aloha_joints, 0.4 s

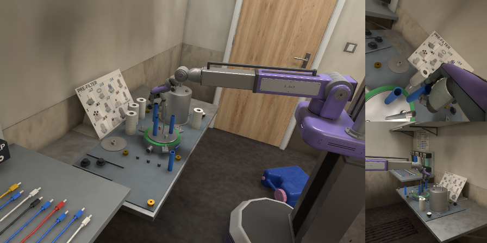R joints -1 83 231 -1 -46 2, 870 34 923, 1 0 -100, 100 0 1, 15, tips 15 32 121, 23 62 123, 7 63 122, -8 28 65, -17 31 57. Torso joints 706. Base. Camera 533 1251 1555, 13 -86 -49, -96 -22 14
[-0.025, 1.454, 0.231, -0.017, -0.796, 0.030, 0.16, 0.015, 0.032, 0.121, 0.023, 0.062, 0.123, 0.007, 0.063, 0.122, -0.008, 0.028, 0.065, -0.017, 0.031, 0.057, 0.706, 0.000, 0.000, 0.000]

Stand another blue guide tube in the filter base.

[-0.022, 1.411, 0.202, -0.124, -0.761, 0.207, 0.00, 0.018, 0.058, 0.109, 0.021, 0.047, 0.119, 0.005, 0.049, 0.116, -0.008, 0.028, 0.063, -0.016, 0.030, 0.058, 0.706, 0.000, 0.000, 0.000]
